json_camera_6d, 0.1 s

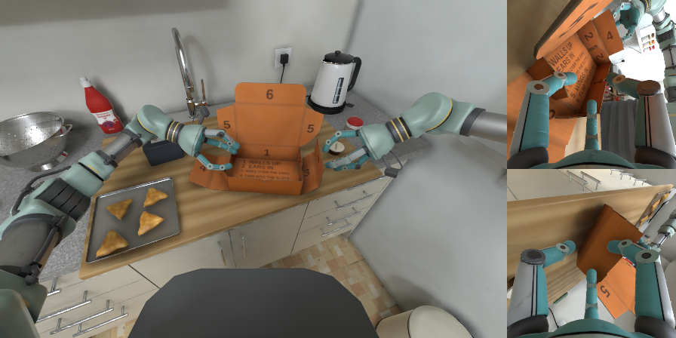R 224 -26 581, -74 40 54, -67 -56 -49, 56, tips 0 -36 147, 31 18 147, -31 18 147. L -64 -45 599, 93 35 14, 34 -60 -73, 52, tips 0 34 147, 29 -17 147, -31 -17 147. Base. Head 0 47. Camera 526, 0 -68 -73
{"right": {"position": [0.224, -0.026, 0.581], "rotation": [-0.103, 0.726, -0.680, -0.666, -0.558, -0.494], "gripper": 0.056, "thumb": [0.000, -0.036, 0.147], "index": [0.031, 0.018, 0.147], "middle": [-0.031, 0.018, 0.147]}, "left": {"position": [-0.064, -0.045, 0.599], "rotation": [0.170, -0.723, 0.670, 0.337, -0.596, -0.729], "gripper": 0.052, "thumb": [0.000, 0.034, 0.147], "index": [0.029, -0.017, 0.147], "middle": [-0.031, -0.017, 0.147]}, "base": [0.000, 0.000, 0.000], "head": [-0.001, 0.819]}

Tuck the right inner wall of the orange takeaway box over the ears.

{"right": {"position": [0.223, -0.026, 0.582], "rotation": [-0.103, 0.727, -0.678, -0.667, -0.556, -0.496], "gripper": 0.055, "thumb": [0.000, -0.036, 0.147], "index": [0.031, 0.018, 0.147], "middle": [-0.031, 0.018, 0.147]}, "left": {"position": [-0.063, -0.040, 0.604], "rotation": [0.167, -0.724, 0.669, 0.334, -0.597, -0.729], "gripper": 0.062, "thumb": [0.000, 0.033, 0.147], "index": [0.031, -0.022, 0.148], "middle": [-0.035, -0.026, 0.148]}, "base": [0.000, 0.000, 0.000], "head": [-0.003, 0.818]}
